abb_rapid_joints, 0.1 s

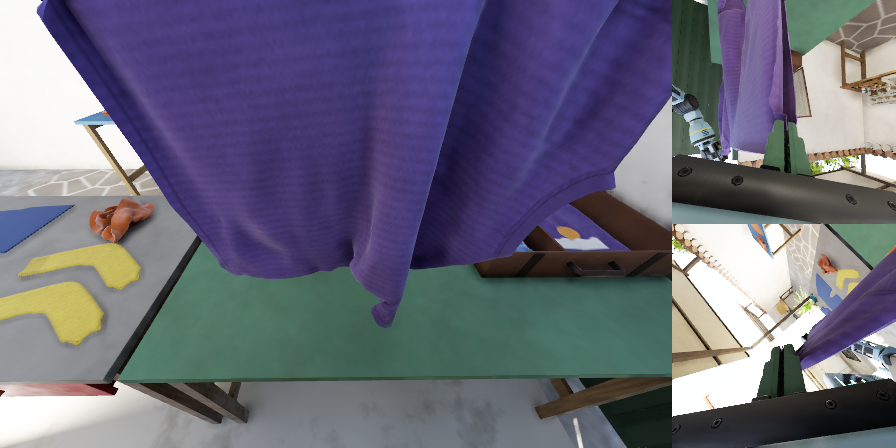R joints 133 53 -43 72 128 -84 -81, 451 -298 1534, 38 90 -19, -47 2 -88, 3. L joints 120 58 -39 93 119 -87 -21, 450 273 1414, 42 -78 -46, 91 38 19, 3. Torso joints 454. Base. Head 0 41. Camera 169 0 1377, 75 0 -66, 0 -100 0
T_ROB_R: MoveAbsJ [133.4,52.8,-43.2,72.0,128.2,-83.8,-81.1], vmax, fine, tool0;
T_ROB_R: g_MoveTo 3.0;
T_ROB_L: MoveAbsJ [120.2,58.3,-38.9,93.0,119.0,-86.9,-20.9], vmax, fine, tool0;
T_ROB_L: g_MoveTo 2.9;
Set_torso [454.1];
Set_base [0.0,0.0,0.0];
Set_head [0.0,41.2];

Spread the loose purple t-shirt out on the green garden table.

T_ROB_R: MoveAbsJ [133.2,53.0,-43.2,72.1,128.2,-83.9,-81.1], vmax, fine, tool0;
T_ROB_R: g_MoveTo 2.6;
T_ROB_L: MoveAbsJ [120.0,58.4,-38.9,93.1,119.0,-87.0,-21.0], vmax, fine, tool0;
T_ROB_L: g_MoveTo 3.9;
Set_base [0.0,-0.1,0.0];
